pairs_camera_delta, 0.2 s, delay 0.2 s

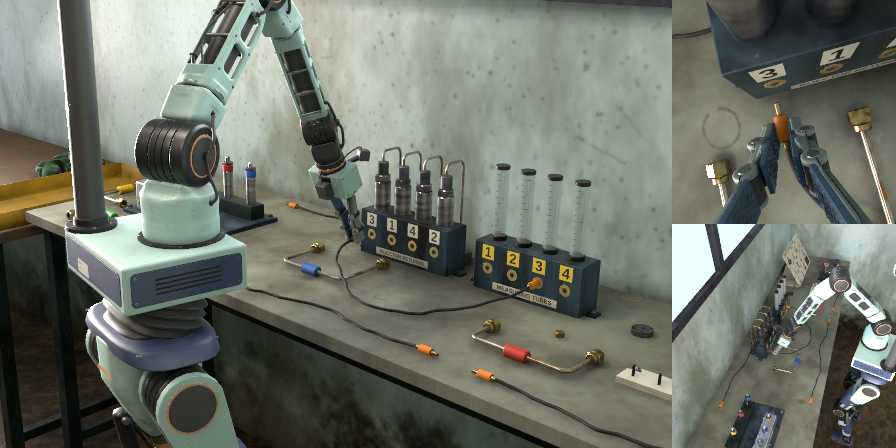R 40 20 2042, 27 79 55, 72 21 -66, 13. Base. Camera 700, 1 -95 -30

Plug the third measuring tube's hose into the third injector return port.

position x=+14 y=-5 z=+9 rotation rx=-0.8 ry=-0.1 rz=+0.4 grip=-13
